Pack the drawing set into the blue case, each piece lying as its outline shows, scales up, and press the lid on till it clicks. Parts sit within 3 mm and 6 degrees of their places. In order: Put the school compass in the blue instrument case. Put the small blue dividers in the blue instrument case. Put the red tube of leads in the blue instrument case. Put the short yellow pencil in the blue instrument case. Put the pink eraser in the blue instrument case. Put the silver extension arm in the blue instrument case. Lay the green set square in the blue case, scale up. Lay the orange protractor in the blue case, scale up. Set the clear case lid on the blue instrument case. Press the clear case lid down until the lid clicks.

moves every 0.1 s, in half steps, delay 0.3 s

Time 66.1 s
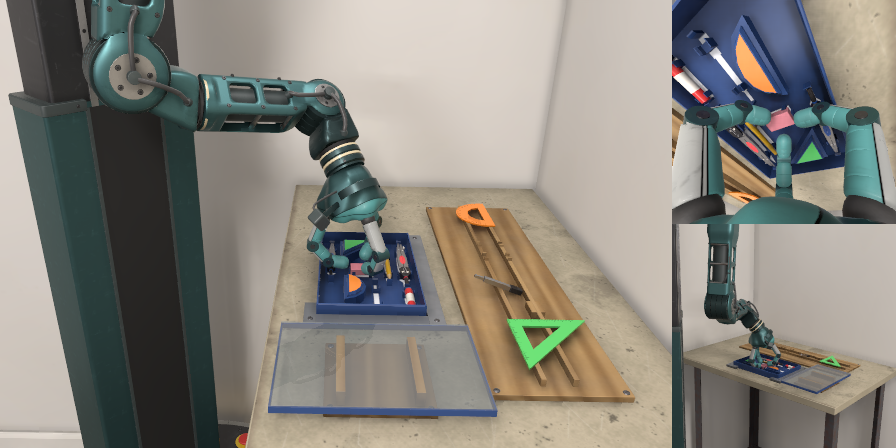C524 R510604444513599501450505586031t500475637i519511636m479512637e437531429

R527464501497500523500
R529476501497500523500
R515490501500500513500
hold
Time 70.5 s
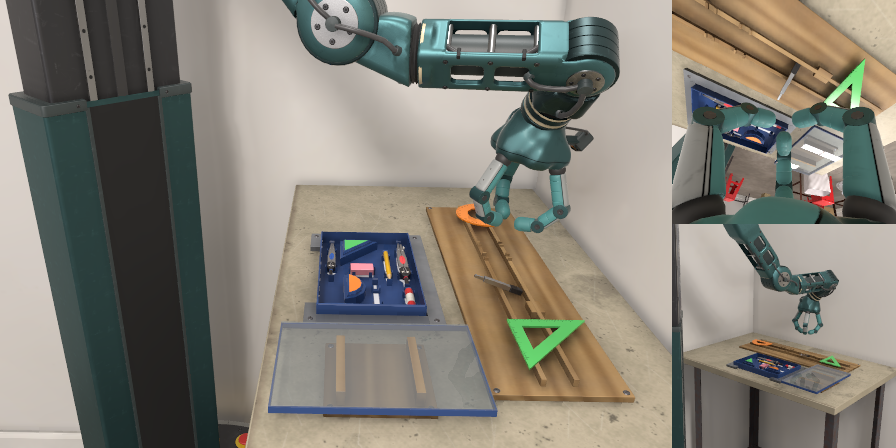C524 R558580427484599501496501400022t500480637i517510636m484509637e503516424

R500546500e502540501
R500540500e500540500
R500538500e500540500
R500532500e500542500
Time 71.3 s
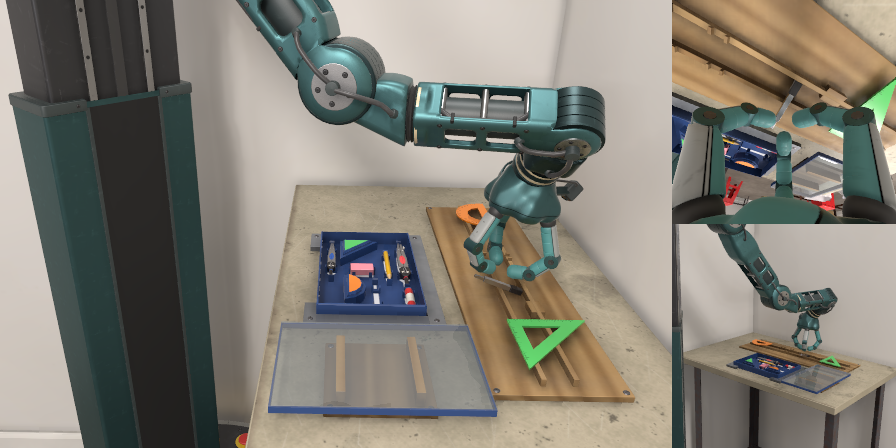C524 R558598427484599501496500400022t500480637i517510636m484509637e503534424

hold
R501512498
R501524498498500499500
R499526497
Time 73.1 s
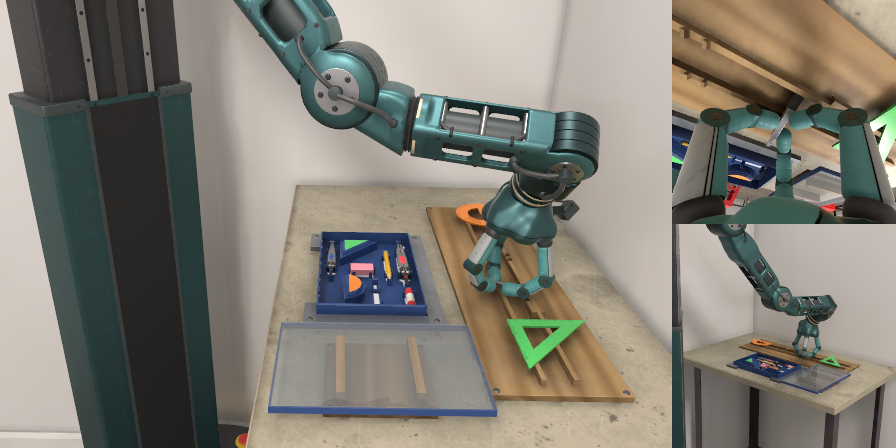C524 R558604427484599500496500400011t500486637i512507637m488507637e504533424

R500498500t500506497i494496497
R500494500i495497497m504497498
R500488500
R500480500t500507496
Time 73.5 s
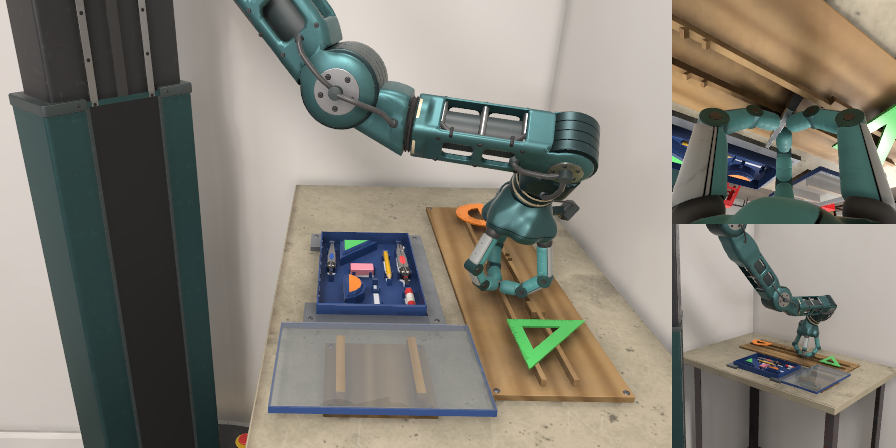C524 R558604427484599500496500400007t500486635i510506634m491505634e503533424

R500478500
R500478500
R500484500
Ri497497497m503497498
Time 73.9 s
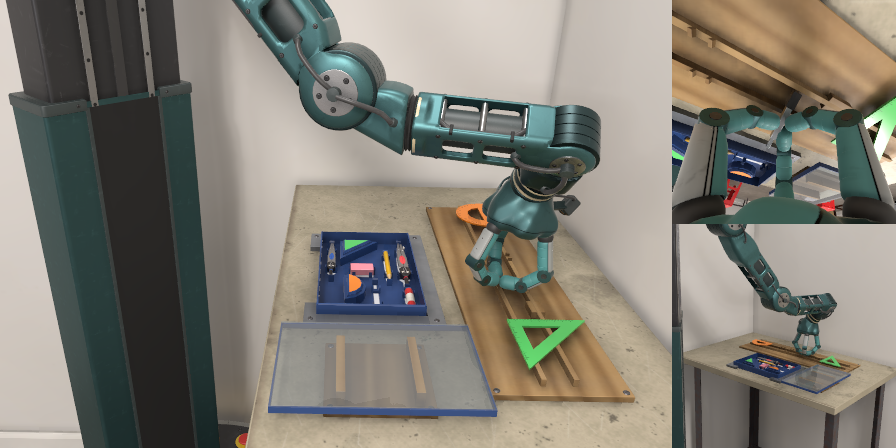C524 R558601427484599500496500400006t500486636i509505635m492505634e503534424

Ri497496497m503497498
Ri497496497m503497498
Ri497496497m503496498
R496494498497504501500i497496497m503496498
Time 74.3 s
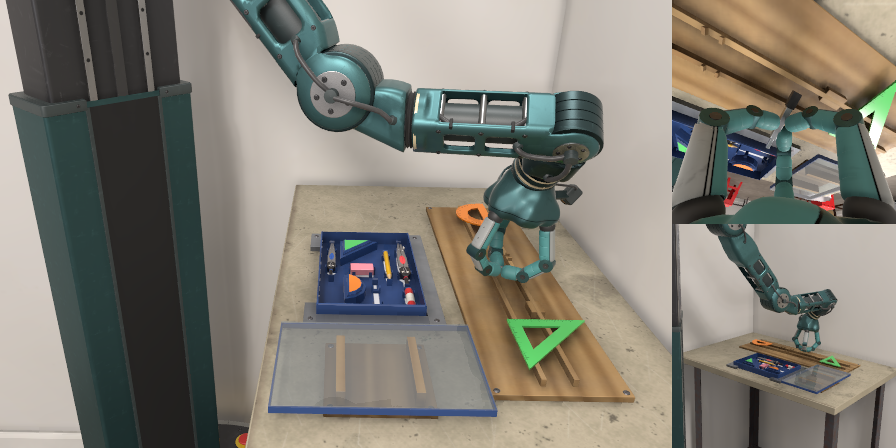C524 R558598427484599500496500400006t500486636i509505635m492505635e502534424

R489486499497512501500i497496497m502496497
R473484499496526500500i497496497m502496497
R453486500492546498500i497496497m502496497
R434492501490566497500i498495497m502496498
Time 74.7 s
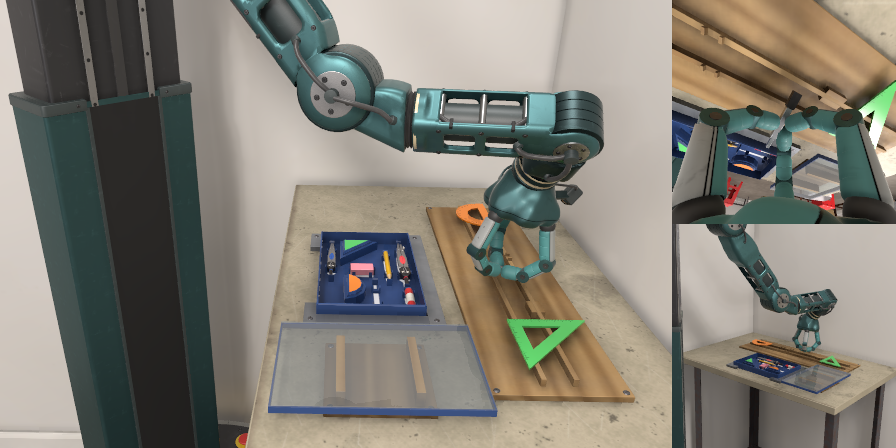C524 R557597427484599500494499400006t500486636i509505635m492505635e501535425

R421496499488578498500i498495497m502496498
R417500499486584497500i498495497m502496498
R416500501486584497500i498495497m502496498
R416500501488584498500i498495497m502496498
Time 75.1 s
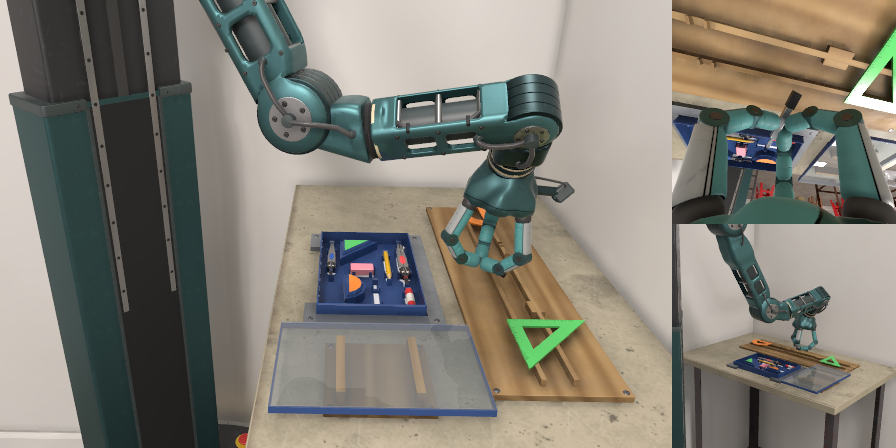C524 R546595427485599500457493410006t500486636i509505635m492505635e481546429

R416500501488586498500i498495497m502495497
R421506499488580498500i498495497m501495497
R430518500490572497500t500507495i498495497m501495498
R450528501492552498500i498495497m501495498
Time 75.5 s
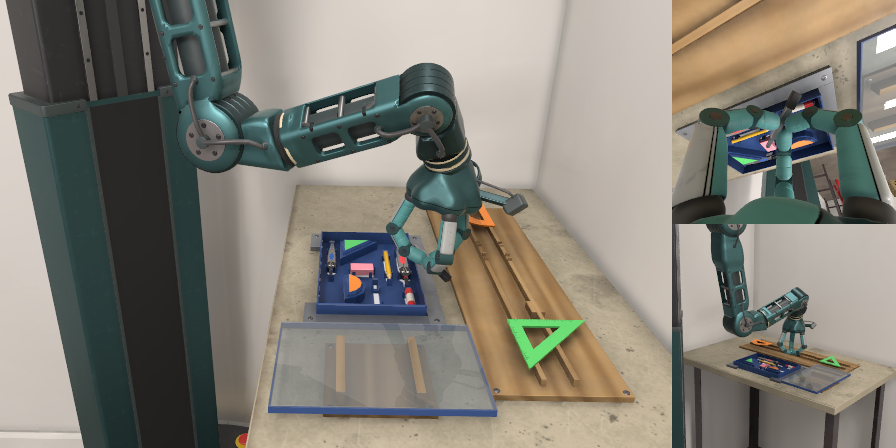C524 R528595427486599499412488454006t500486636i509505635m492505635e455551436

R475530500496526500500i498495497m501495498
R493526501i498495497m501495498
R500524500i499495497m501495498
R500520500i499495497m501495498
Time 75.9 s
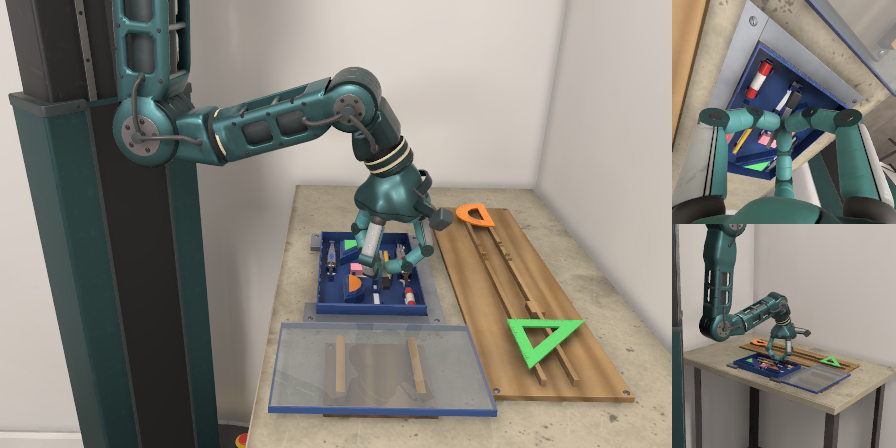C524 R515599427488599498401488499006t500486635i509505635m492505635e440551439

R500514500i499495497m501495498
R500510500i499495497m501495498
Ri499495498m501495498
Ri499495498m501495498
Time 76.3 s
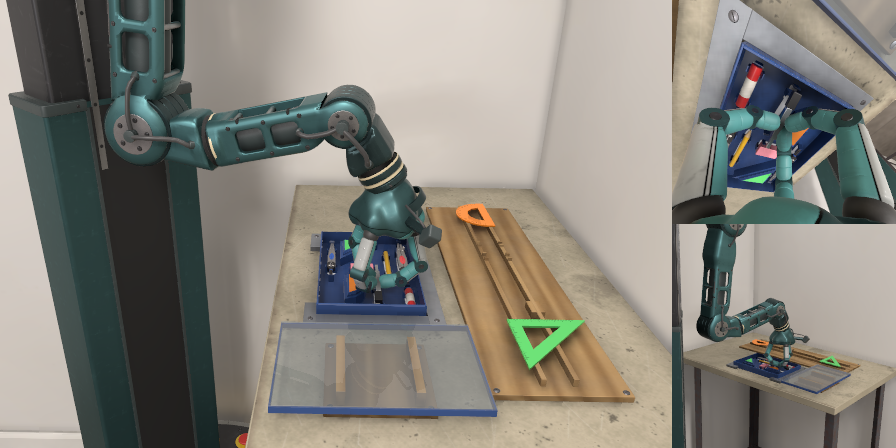C524 R515604427487599498401487500006t500486635i509505634m492505635e440551439

Ri499495498m500495498
Ri499495498m500495498
Rt500504498i499497499m500497499
Rt500499500i499500500m501500500
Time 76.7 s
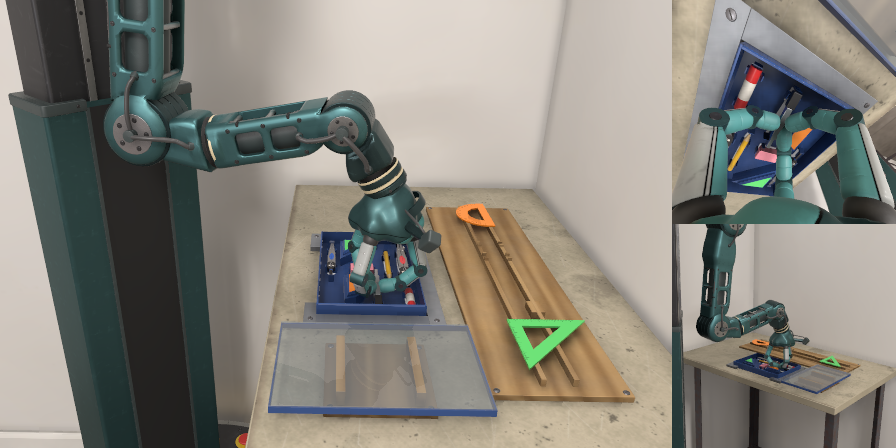C524 R515605427487599498401487500006t500486635i509505634m492505635e440551439

Ri501501500m499500500
Rt500499500i502501500m499501500
Rt500498499i503502500m498501500
Rm498501500
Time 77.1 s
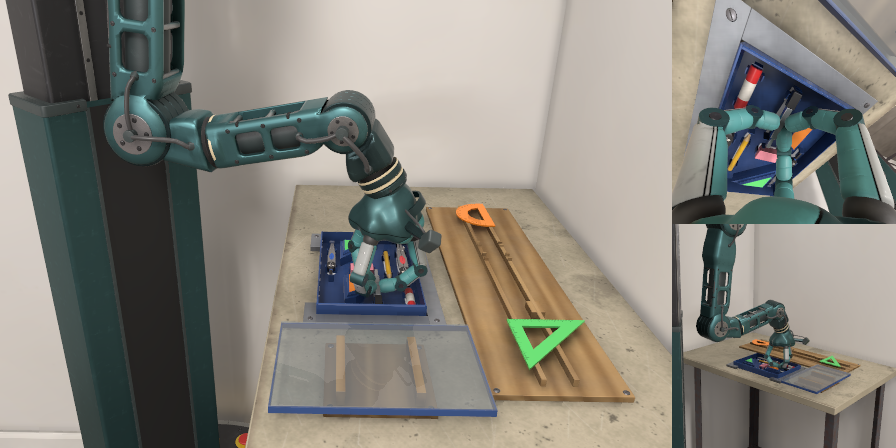C524 R515605427488599498401488500007t500485636i509505635m491505635e440551439

hold
Ri502501500m497502500
R500496500t500501501i502501501m497502501
R500488500i502501501m497502501
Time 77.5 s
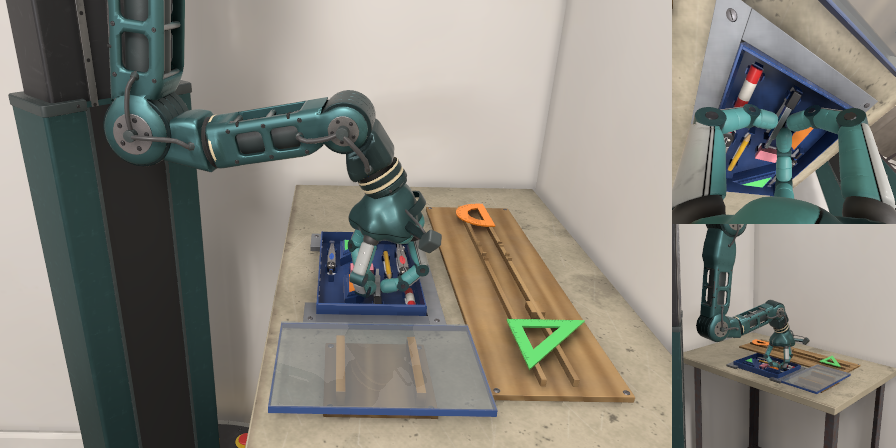C524 R515605427488599498401487500013t500482635i512507635m489506635e440551439

R500480500t500500501
R500472500i501501501
R500462500500502496500
R500450500501502489500
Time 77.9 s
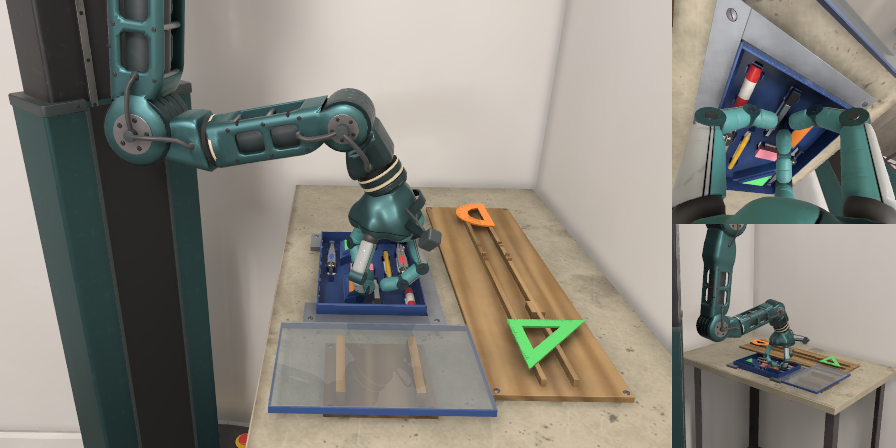C524 R515603427488599498401488500016t500483636i514508635m486508636e440551439

R497448501503500486500
R497452501504500484500
R498466499502500488500
hold
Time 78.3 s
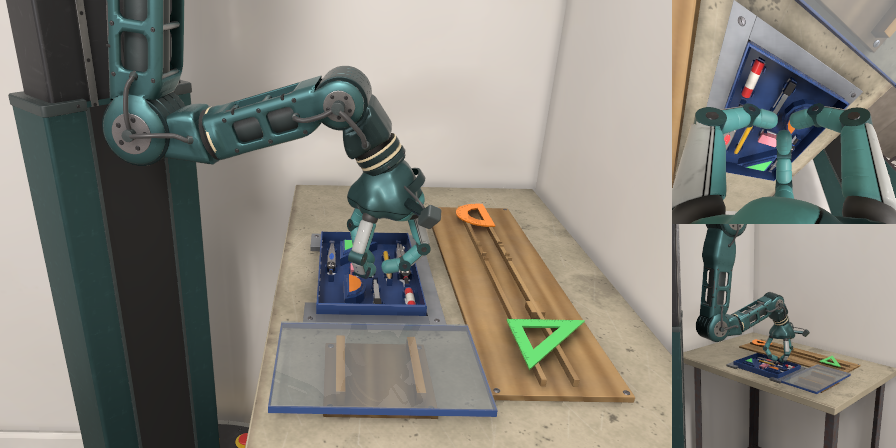C524 R515594427493600499400493500017t500483636i514508636m486508636e437550439

hold
hold
hold
Rt500500501m499501501
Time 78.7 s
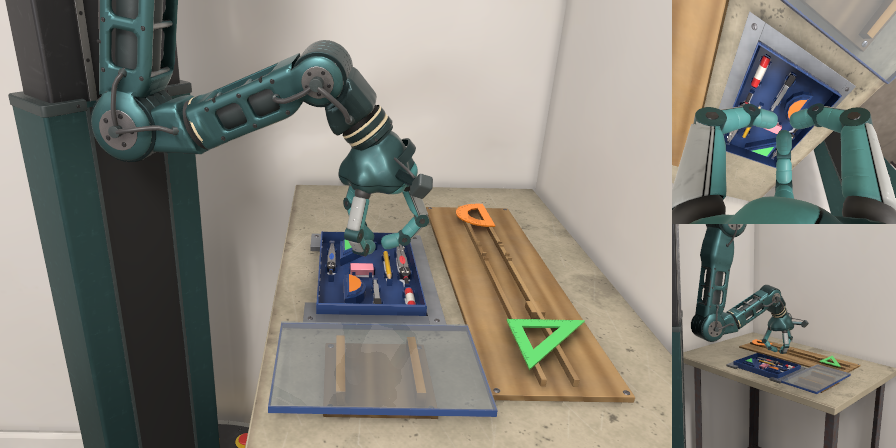C524 R515588427500600500400500500017t500483636i514508636m486508636e435550440

Rt500492507i507504507m493504507
Rt500476515i525514517m475514517
Rt500452517i542524518m458524517
Rt500444509i549528509m451528509
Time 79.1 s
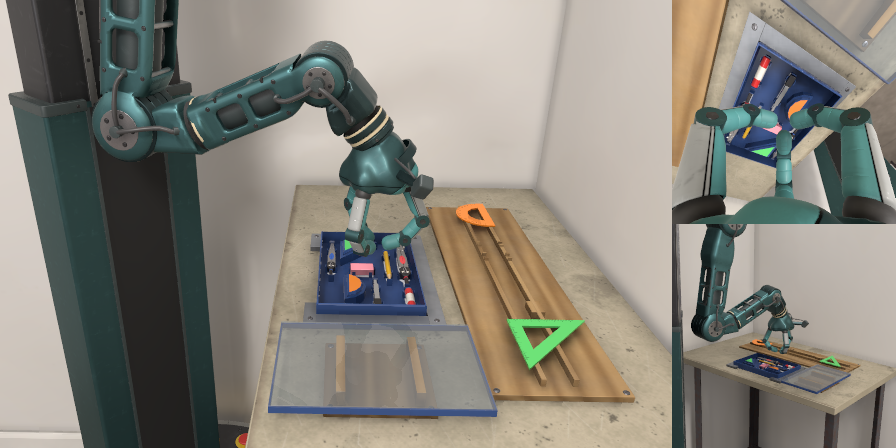C524 R515589427500600500400500500026t500478641i518510640m482511640e435550440

Rt500459501i534520501m466520501
Rt500478497i520512497m480511497
hold
hold
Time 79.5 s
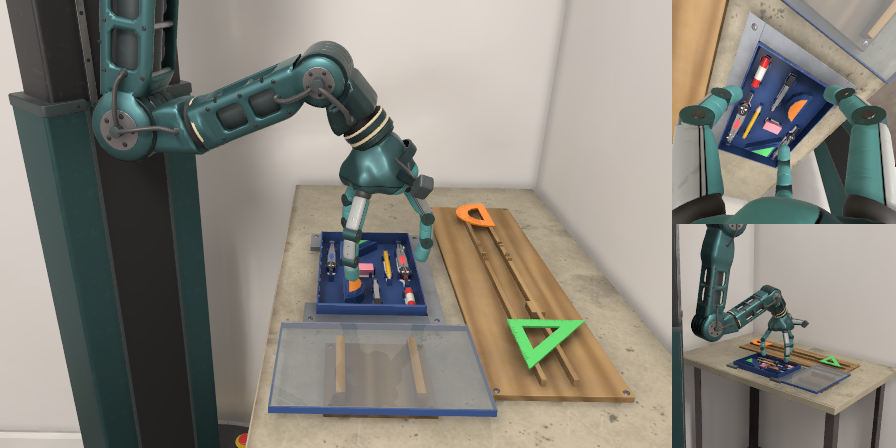C524 R515589427500600500400500500135t500423654i565537655m435538655e435550440

R510500494500490500500t500501500i500500499m500500499
R524500488500478500500t500515500i495497500m505497500
R544500476500460500500i490494500m510494500
R563500465500442500500i491495499m510494499
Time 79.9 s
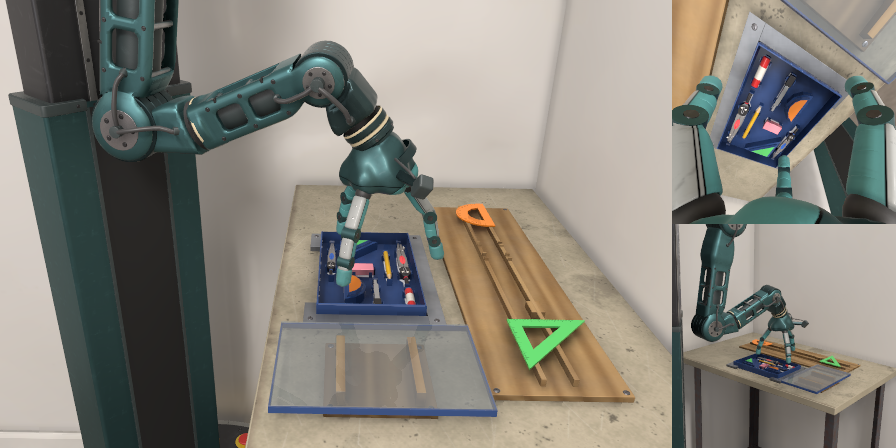C524 R515589426500600500400500497148t500416653i572542653m428542653e436550440

R582500455500426500500t500505499i491495499m509495499
R591500451500416500500t500503499i491495499m509495499
R593498447500414500500t500504500i490494500m511494500
R593498447501414498500t500505500i489494500m511494500
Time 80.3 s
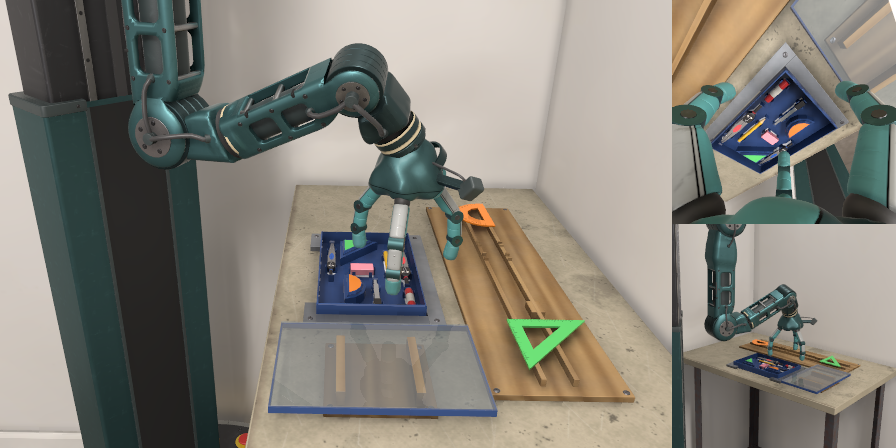C524 R528589420499600500409500458123t500431653i561535653m440535652e454552436

R595500448501412498500t500507500i489494500m511493500
R592502449498414499500t500508500i489494500m510494500
R582508455498426499500t500508500i495497500m505497500
R569516464501438498500t500508500i496497500m504498500
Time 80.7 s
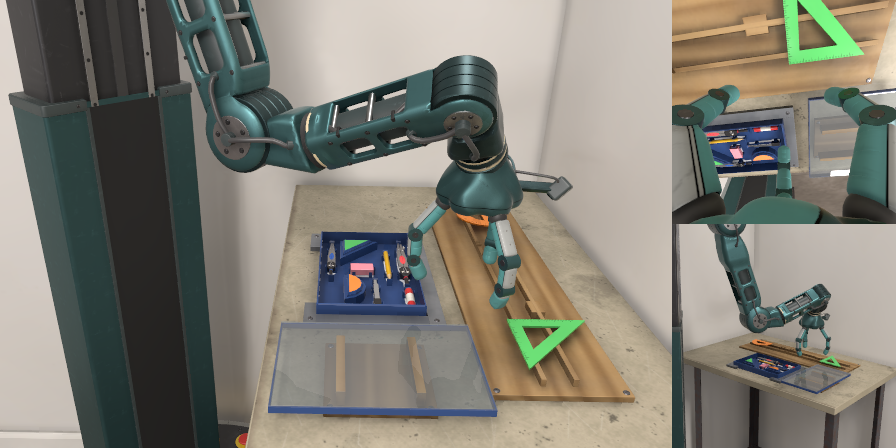C524 R548589408500600500453500412100t500437652i549528652m452528652e483545421

R542522477501458498500t500508500
R516524490500480500500t500497500
R503520499t500502500i492496499m507496499
Rt500504500i499500500m501500500
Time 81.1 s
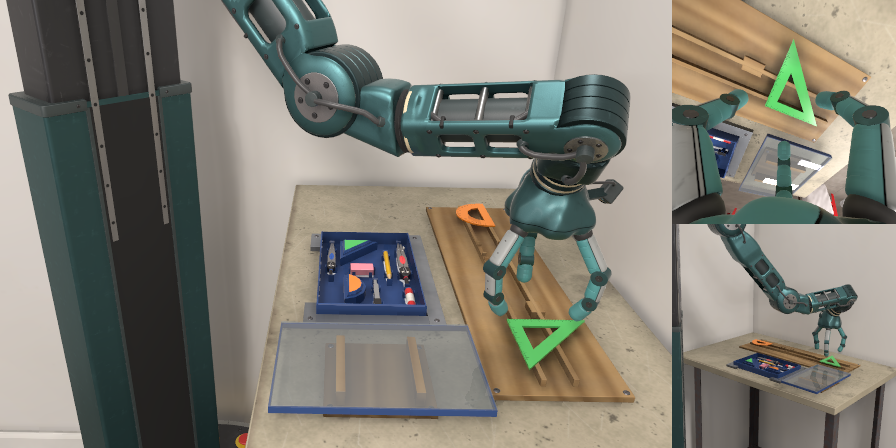C524 R563591400500600500497500400083t500447652i542525652m458524652e503530411

Rt500505500i497498500m503498500
Rt500504500i503502501m497502501
Ri501501500m499501500
R499512497t500503500
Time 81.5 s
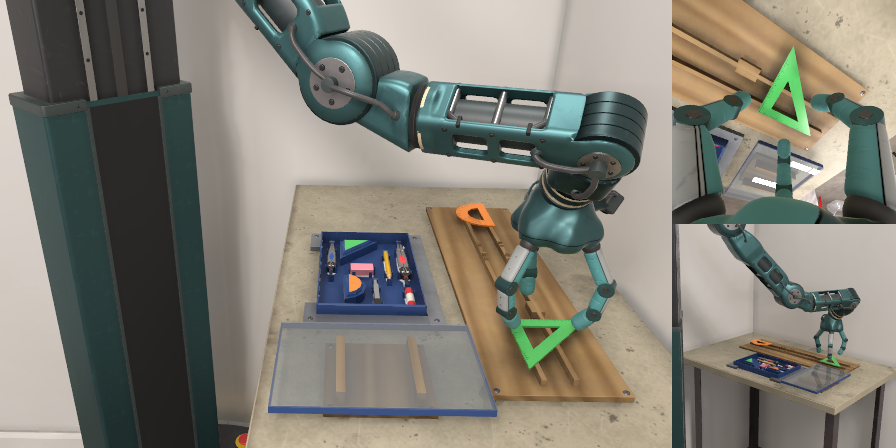C524 R563594400500600500500500400077t500450652i539523652m461522652e504529411

R499524497
R501530498
R501528498
R500522500
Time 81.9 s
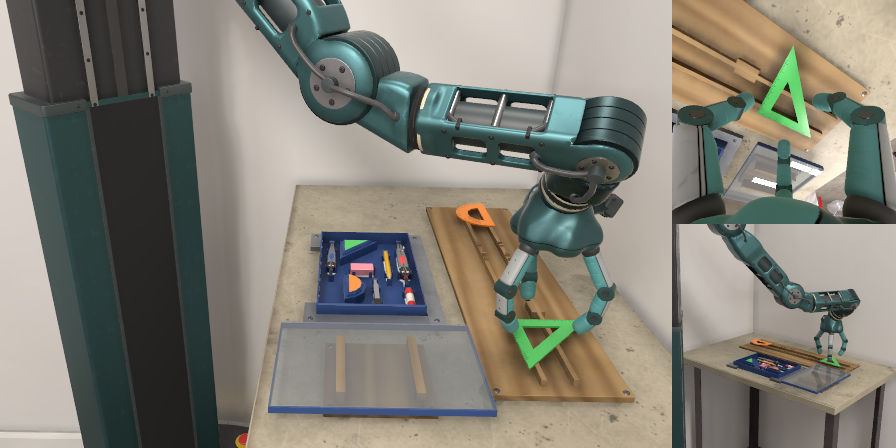C524 R563597400500600500500500400076t500453652i540523652m460523652e505528411

R500516500
R500508500
hold
R500500500
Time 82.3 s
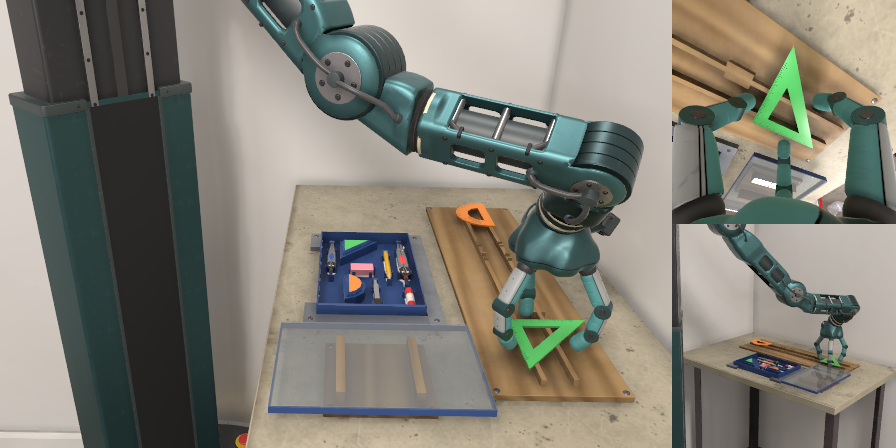C524 R563602400500600500500500400076t500454652i540523652m460523652e506527410

hold
Rt500502500i499499500m501499500
Rt500505500i496498500m504498500
Rt500505500
Rt500505500i496498500m504498500
Rt500505500i496498500m504498500
Rt500505500i496498500m504498500
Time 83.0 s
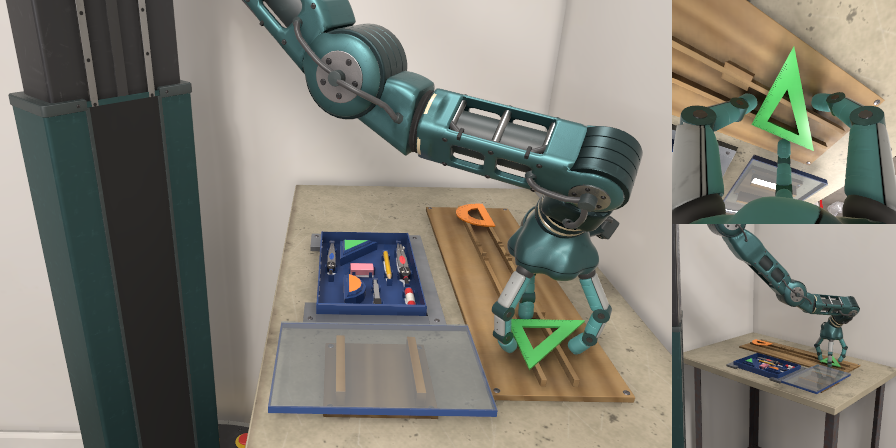C524 R563602400500600500500500400069t500458653i537521652m463521652e506527410

Rt500505500i496498500m504498500
Rt500505500i496498500m504498500
Rt500501500i499500500m500500501
Rt500503499i495497499m504498499
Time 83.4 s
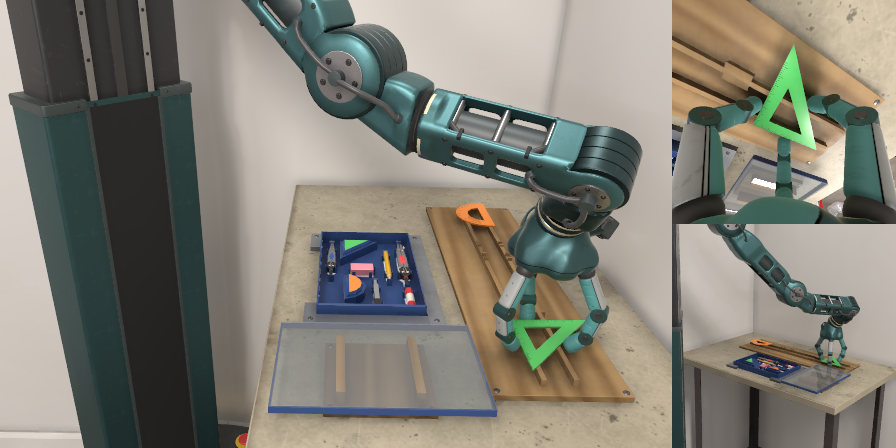C524 R563602400500600500500500400060t500463653i534520652m466520652e506527410

Rt500507498i491495498m509495498
R500496500
R500490500t500507498i490494497
R500480500
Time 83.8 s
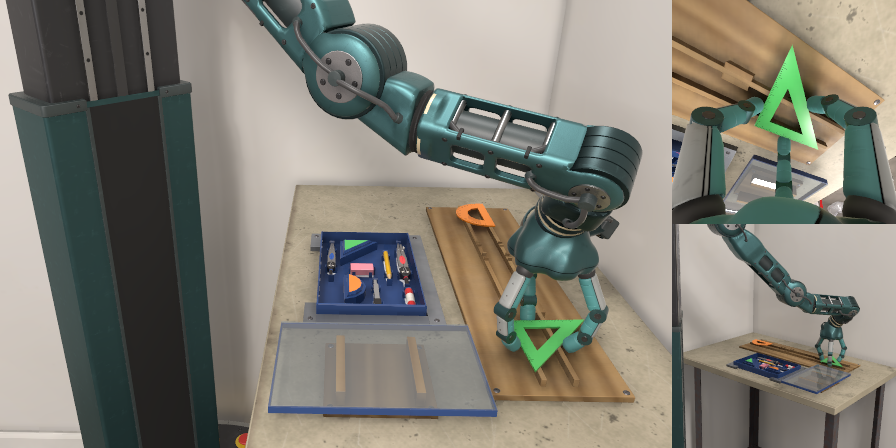C524 R563602400500600500500500400058t500464652i533519652m468519652e506527410

R500472500
R498472499i491495498
R498476499
R500484500
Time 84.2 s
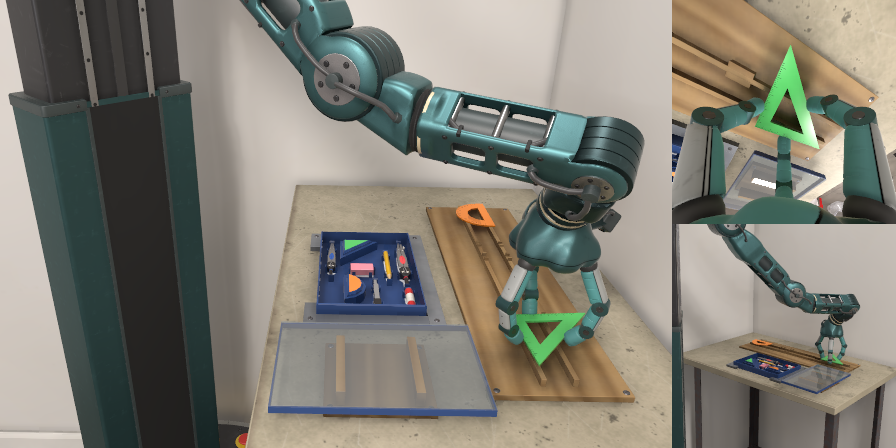C524 R564598400500600500500500400056t500465652i533519652m468518652e505528410

hold
hold
R495494506500502500500
R484488517501504498500
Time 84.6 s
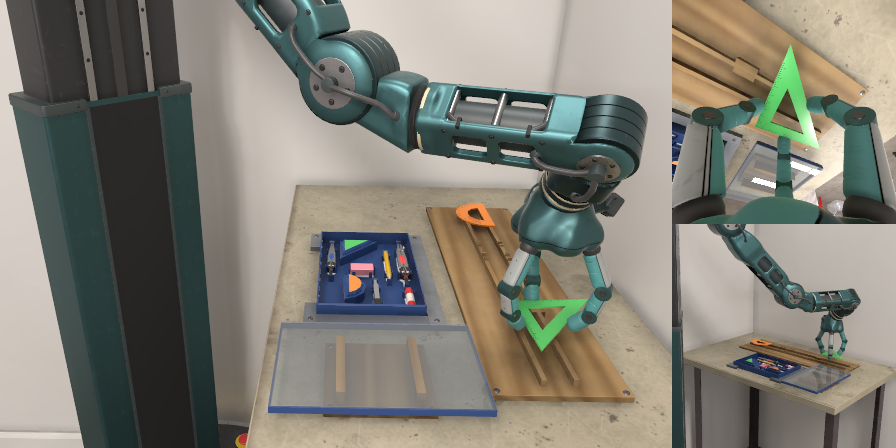C524 R563594400500600500500500400056t500465652i533519652m468518652e505529411

R467490537504508500500
R449494554506512501500
R433498571506516501500
R427500579508518502500m508497498
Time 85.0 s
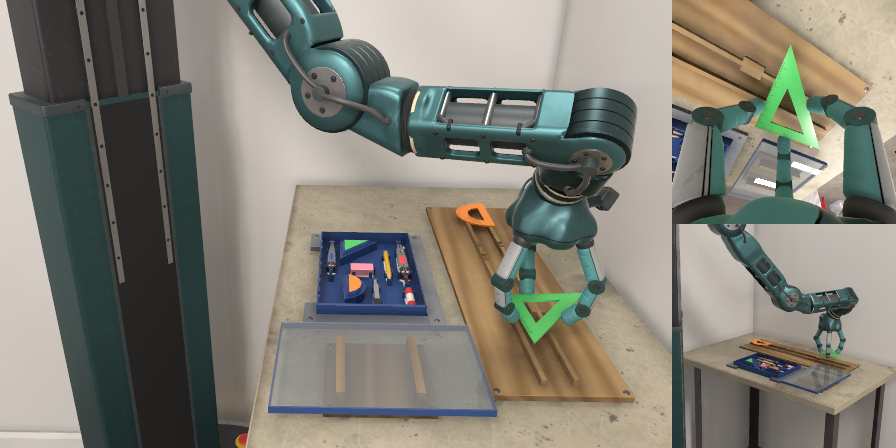C524 R560593404500600501496501400056t500465652i533519652m468518652e500534414

R423500582508514502500m508497498
R423500582508508502500m508497498
R424502580510502503500m508497498
R424500580510496503500m508497498
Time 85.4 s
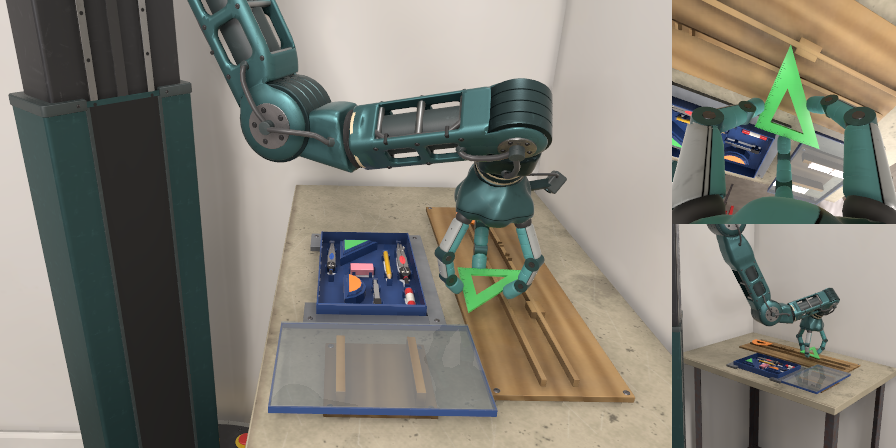C524 R545592420500600506485506401056t500465652i533519652m468518652e482545424

R424500580510492503500m508497498
R424502580510492503500m508497498
R424502580510494503500m508497498
R424500580508494502500m508497498
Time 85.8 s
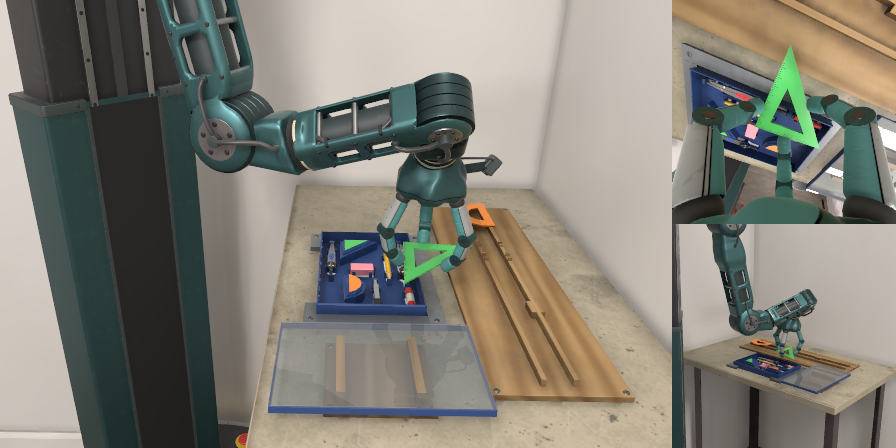C524 R528592438498599513486512402056t500465652i533519652m468518652e465550432

R432504570508496502500m508497498
R444510559508498502500m508497498
R465516536m508498498
R486522513m508498498
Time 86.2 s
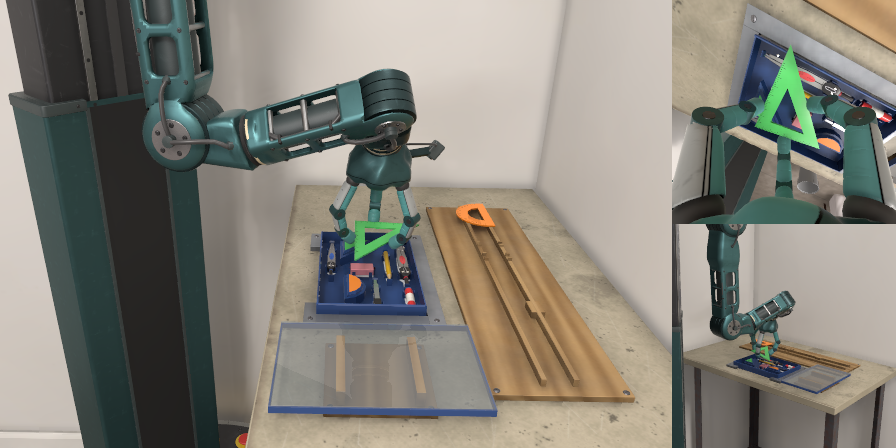C524 R512593455496598518490517402056t500465652i533519652m468518652e449551437

R498524504m508498498
R502522501m508498498
R500516500m508498498
R500512500i490494497m508498498
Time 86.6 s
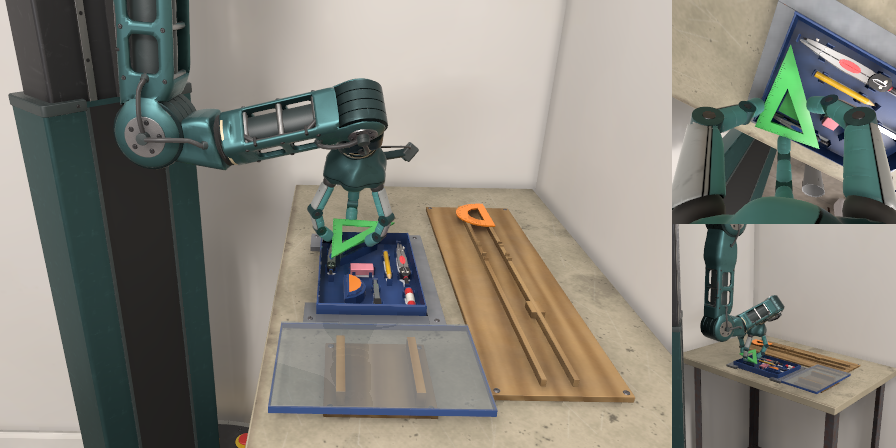C524 R507597460496598520490519402056t500465652i533519652m468518652e443551437

Rm508498498
Rm508498498
Ri491494498m508498498
Rm508498498
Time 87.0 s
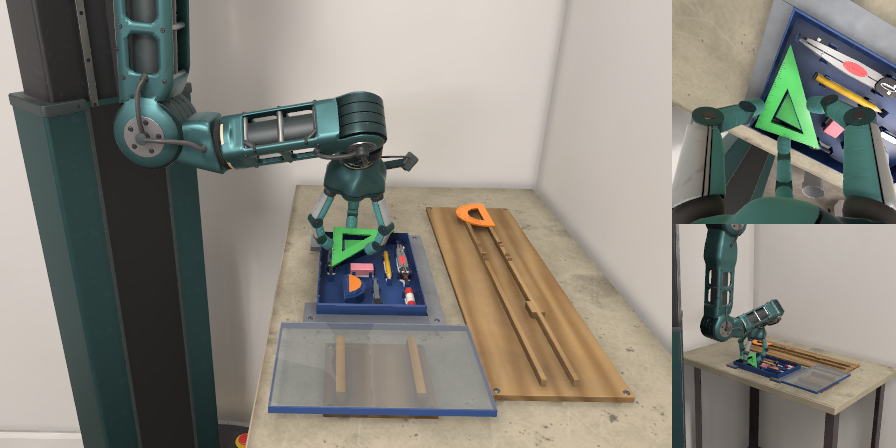C524 R507600460496598520490520402056t500465652i533519652m469518652e443551437

Rt500504499i493496498m506499498
Rt500501500i497498500m502500500
Rt500499500i501500500m499500500
Rt500499500m499501500
Rt500498500i501501500m498501500
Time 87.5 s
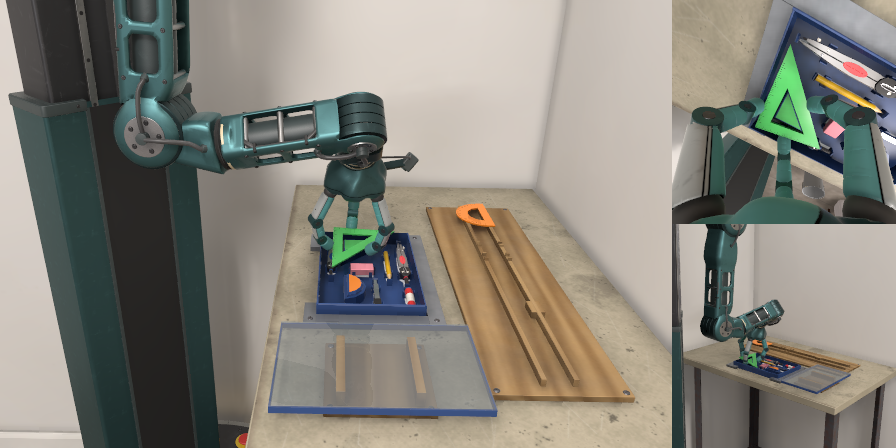C524 R508600460496598520490520402057t500465652i533519652m468518652e443551437

Ri501501500
hold
Rt500498500
hold
